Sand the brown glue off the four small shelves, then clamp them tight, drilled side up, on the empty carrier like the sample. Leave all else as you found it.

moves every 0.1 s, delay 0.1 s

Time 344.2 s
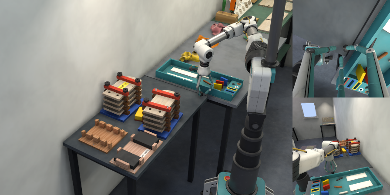C535 R592848769500600501558500581041t500473699i523513699m476514700e663751815

R473499519506500496500
R467499522507500495500
R468499522507500496500
R473499519506500496500
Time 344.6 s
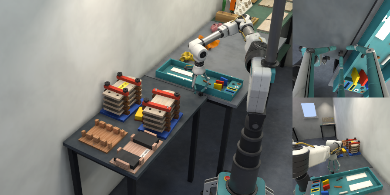C535 R583848776505600507558491581041t500473699i523513699m476513700e649748815

R483499512504500498500
hold
hold
hold
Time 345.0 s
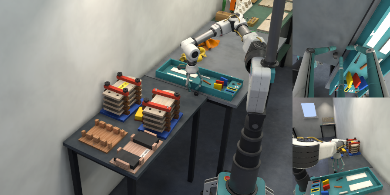C535 R577848781508599511557486581041t500473699i523513699m476513700e644747814

hold
hold
hold
hold
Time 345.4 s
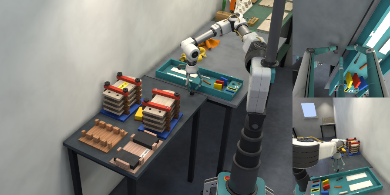C535 R577848781507599512557486581041t500473699i523513699m476513700e644747814

hold
hold
hold
R487499496499503501500
R473499493497506503500
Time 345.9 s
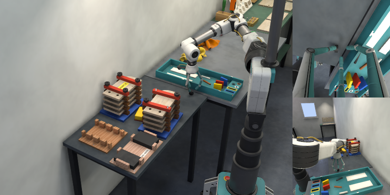C535 R577848781507599512558486581041t500473699i523513699m476513700e643747814

R457499490495509504500
R449499488493510505500
R450498489493510506500
R458498490494509505500
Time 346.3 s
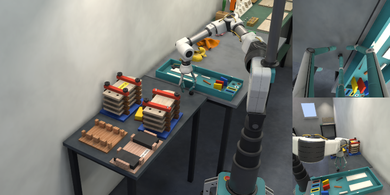C535 R562849777504600505566494575041t500473699i523513699m476513700e632746812

R473498493496506504500
hold
hold
hold
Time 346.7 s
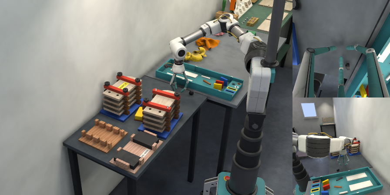C535 R552848775501600500571500570041t500473699i523513699m476513700e628747811

hold
hold
hold
R501504499
R501510499
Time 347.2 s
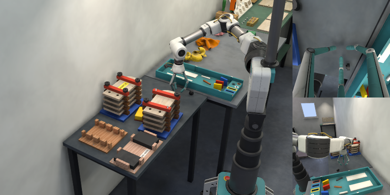C535 R552849775500600500571500570041t500473699i523513699m476513700e628747811

R501515499
R501516499t500503500i498499500m503499500
R501512499t500508500i493496500m508496500
R501507499t500512500i490494500m511494500
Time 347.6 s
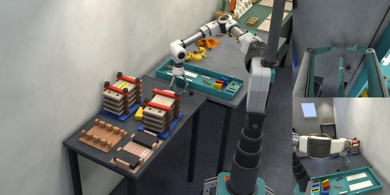C535 R553854775500600500571500570035t500477699i521512699m479512700e627749811

R500503499t500501500i499499500m502499500
Rt500506498i493496498m507496497
R501498499t500503500i498499500m502498500
R501495499501498500500m503498500
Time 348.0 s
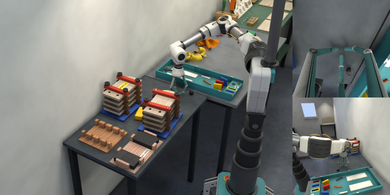C535 R552855775500600500571500570016t500485698i513507698m488507698e627749811

R501485499501493500500t500499501m499500501
R501473499500485500500t500505499i493496498m507496498e505489501
R500456498500475500500t500501500i499499500m501500500e509484502
R501443498500467500500t500505498i495497498m505497498
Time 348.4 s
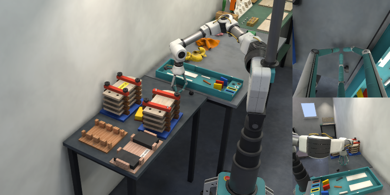C535 R552848775500600500559500580009t500489699i509505698m491505698e628746811

R500434498500461500500t500498500i503501501m497502501
R500431497500459500500t500498501i502501501
R499436492500459500500
R497445484500460499500
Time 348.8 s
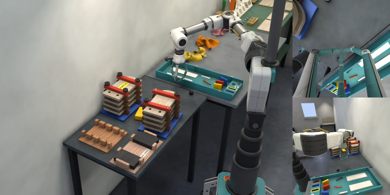C535 R552825774499600500516500599014t500486699i512506699m489507699e632740812

R493458469500460499500
R488468455500460499500e470483489
R485476442500459500500
R484481436501459500500
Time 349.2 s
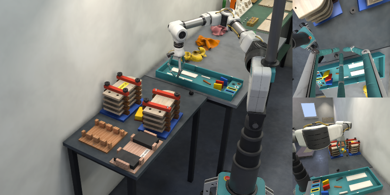C535 R549813761500600500468500595014t500486700i512506699m488507699e623734808

R483484433500458500500
R483486433500458500500e452488474
R483485433499459500500e453488471
R483485433500459500500e453490468
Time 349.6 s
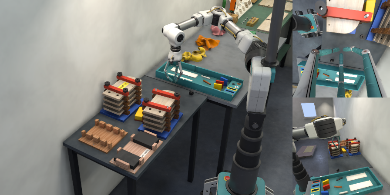C535 R543808738500600501426500567014t500486700i512506699m488507699e606729799

R483485432500459500500e454490465
R483486432500458500500
R483485432499458500500
R483485433499458500500
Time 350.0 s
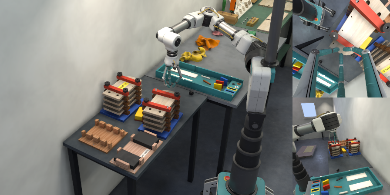C535 R537803714500600501403500523014t500486700i512506699m488507699e589726785

R484485435499460500500
R484487438500461500500e466496455
R486492442500461501500e471498458
R487499447499461501500e475501461
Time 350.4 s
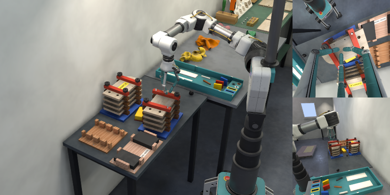C535 R531799693501600501403501475014t500486700i512506699m488507699e576724768

R491509460499465500500e481509472
R494516474499471500500
R498514488500482500500
R500507495500491501500
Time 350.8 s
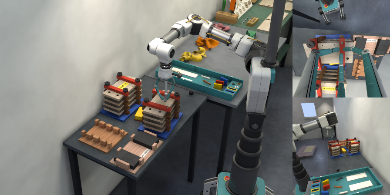C535 R528803682501600500419501442014t500486700i512506699m488507699e571727760

hold
hold
hold
hold
hold
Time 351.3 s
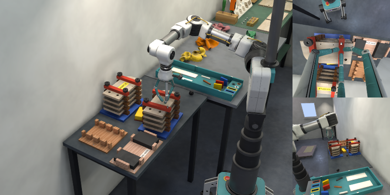C535 R528803682500600500420500440014t500486700i512506699m488507699e571728760

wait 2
R501485499500504500500t500505500i496498500m503498500
R501472500501508500500
R504463504501513501500t500505500i496498500m504498500
R508466511502516501500t500505500i496498500m503498500
R514479522502518501500t500505500i496498500m503498500
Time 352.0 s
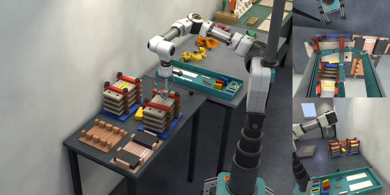C535 R529795683499600501414500448005t500492700i508504699m492505699e573722760

R519496534502518501500t500505500i496498500m503498500
R524512544502519500500i496497500m504498500e525502540
R528522551502520500500m504497500
R530526554502520500500t500505498i495497498m504497498
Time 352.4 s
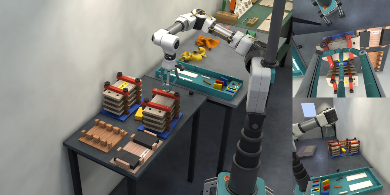C535 R535794695499600503405500469000t500495701i505504700m494504700e581722773

R531528555502520501500t500507497i493495497m506496497
R531529556502520501500
R531529555502520500500e542514543
R530528553503519500500
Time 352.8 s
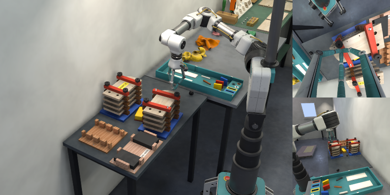C535 R545804716498600505400499493000t500496700i505504700m494504700e594727789

R528526552503519500500
R529527552503519500500
R529527554502520501500
R530528555502520501500i494496497
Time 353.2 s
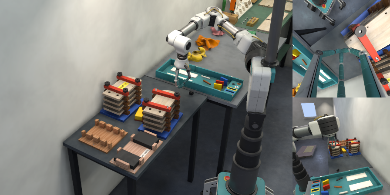C535 R555814735500600508401498516000t500496700i505504700m494504700e609733802

R530528555502520501500t500505498e556518527
R531529555503520500500
R530528555503520500500
R530527554503520501500
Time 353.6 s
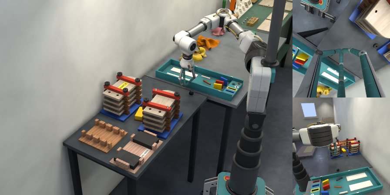C535 R565824755501599510408497539000t500496700i505504700m495504700e628739811

R528527552502519501500
R526529548502519501500
R523532543502518501500
R517534532503517500500
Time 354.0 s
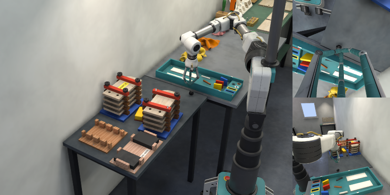C535 R574835774502599512420495560000t500496700i505504700m495504700e646746815

R512531520502514500500
R506521508i494497498m506497498
R503510503501504501500t500505498
hold
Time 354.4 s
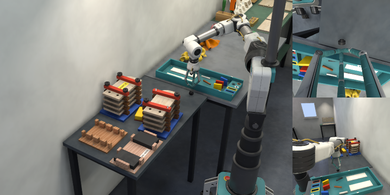C535 R578845781504599513430494571000t500496700i505504700m495504700e649748815

hold
hold
hold
hold
R500503498500499500500
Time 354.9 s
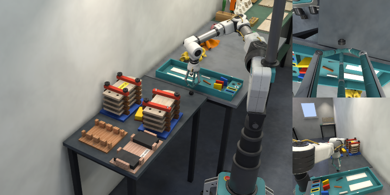C535 R578845781504599513430493571000t500496700i505504700m495504700e649748815

R499509498t500504498
R499513499500498499500e494499500
R499513499i495497497
R499509498
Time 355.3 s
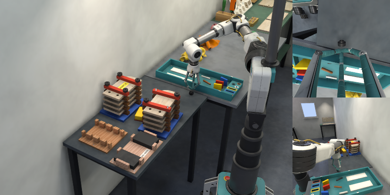C535 R578849781504599513429494570000t500496699i505504700m495504700e647748815

R500506496
R499503493
R498500491
R498499489
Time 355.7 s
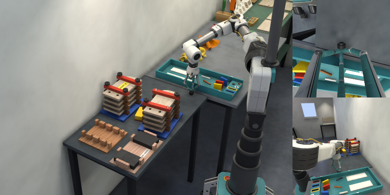C535 R577851780504599513429494570000t500496699i505504699m495504700e644748814

R498499488t500508497i490494496m510494496
R498499487t500512495i485491493m514491493
R498499488
R498498489
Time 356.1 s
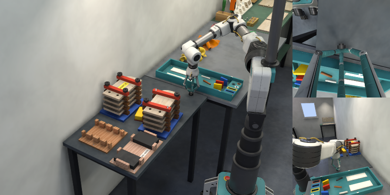C535 R576851776504599513429494570000t500496699i504504699m495503699e641748814

R499496491i486491494m513492494
R499494492498500501500t500504498i493495496m506496496
R499492493496500502500t500488500i508503499m492504499
R498492494493500503500t500478500i518510500m482510500
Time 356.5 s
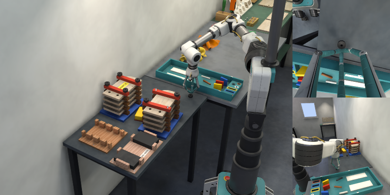C535 R576850773503599511429494570000t500494698i505504698m494504698e641748814

R499493495491500503500t500479501i518510501
R499495497491500502500
R500497498493500502500
hold
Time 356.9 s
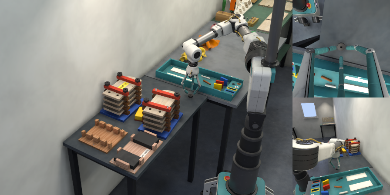C535 R575848772501600501429500570040t500473699i523513699m477513699e646749815

hold
hold
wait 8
R500504496
R499509495
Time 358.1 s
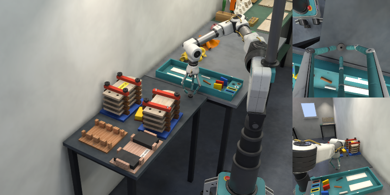C535 R575848771500600500429500570041t500473699i523514699m477513699e647749815

R499514494
R499516494t500503500i498499500m502499500
R500513496t500508500i493496500m506496500
R500508498t500512500i490494500m510494500
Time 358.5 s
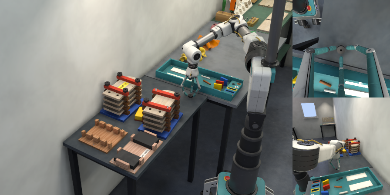C535 R574854770500600500429500570038t500475699i522513699m478513699e644750814

R501504499t500502500i499499500m501499500
R501501499t500503498i495497498m505497498
R501500499500499500500t500507497i490494496m510494496
R501497499t500510497i487492496m513493496
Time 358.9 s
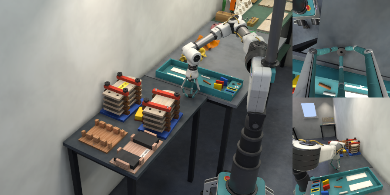C535 R574855770500600500429500570028t500480699i518510699m482510699e644750814

R501489498500497500500
R501477498500494500500i488493496
R500460499500490500500
R500445499500486500500e515487502
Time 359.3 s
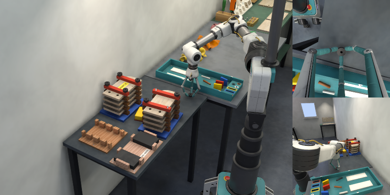C535 R574851769500600500425500567026t500481699i517510699m483510699e646749815

R500436499500484500500
R501434498500483500500
R501433498500483500500
R500432497500482499500
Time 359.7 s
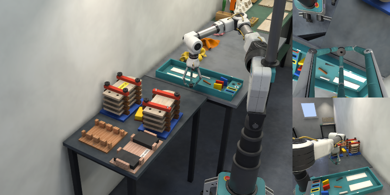C535 R574829770500600500414500551026t500481699i517510699m483510699e650745815

R496436491500482499500
R491445481500481499500
R484460467501481500500
R477473454501481500500e455477492
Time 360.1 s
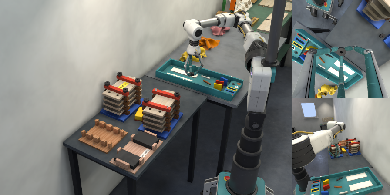C535 R572809766500600500405500531026t500481699i517510699m483510699e644739814

R473484446500482500500
R470489442500483500500
R470492440500483500500
R469493438500482500500e439484474
